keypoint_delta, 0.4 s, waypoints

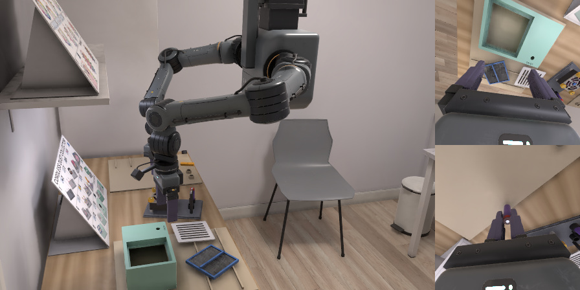R -242 760 1614, 0 100 0, 97 0 -26, 17. L -133 615 1055, 0 100 0, -41 0 91, 94. Base. Camera 1653, 1 36 93, 100 -2 0

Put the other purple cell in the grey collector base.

R586435394516500496483500505 L500500500 B500500500
